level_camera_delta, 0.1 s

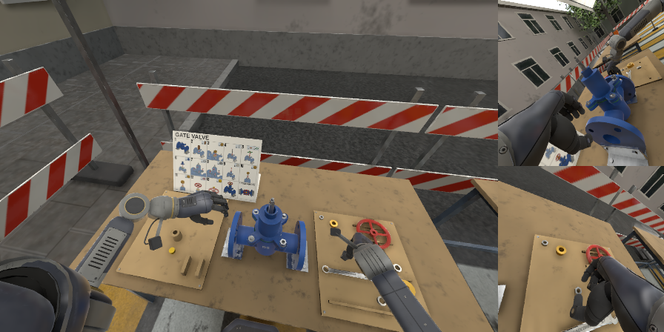R 361 714 281, -9 99 8, 68 0 73, 14, tips 18 26 107, 17 68 108, 7 43 74, -10 40 66, -22 39 59. L -102 547 319, 43 89 15, -84 45 -30, 40, tips 15 -19 124, 21 -74 125, 4 -74 125, -12 -75 122, -28 -77 109. Base. Camera 1490, 0 70 71, 100 0 0

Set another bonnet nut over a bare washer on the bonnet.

R516516503501503500501t500500500i500500500m500501499r500500500l500500500 L500500500500500500501t500500499i500500500m500500500r500500500l500500500 B500500500
